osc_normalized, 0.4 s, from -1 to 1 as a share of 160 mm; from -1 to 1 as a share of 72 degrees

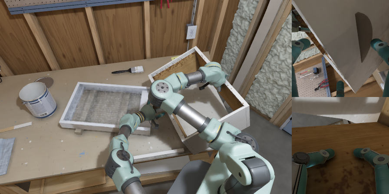R 269 -622 289, -6 -65 -75, 52 -66 54, 29, tips 0 -21 144, 25 24 148, -10 6 139. L 467 -357 215, -27 -95 -15, -12 18 -98, 125, tips 0 71 147, 61 -35 147, -61 -35 147. Camera 110 250 1080, 41 -52 -75, -81 -59 -3

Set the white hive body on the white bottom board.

[0.000, 0.000, 0.000, 0.000, 0.000, 0.000, 0.80, 0.000, 0.000, 0.000, 0.000, 0.000, 0.000, 0.000, 0.000, 0.000, -0.032, -0.116, -0.027, 0.000, 0.000, 0.000, -0.76, 0.000, 0.000, 0.000, 0.000, 0.000, 0.000, 0.000, 0.000, 0.000]
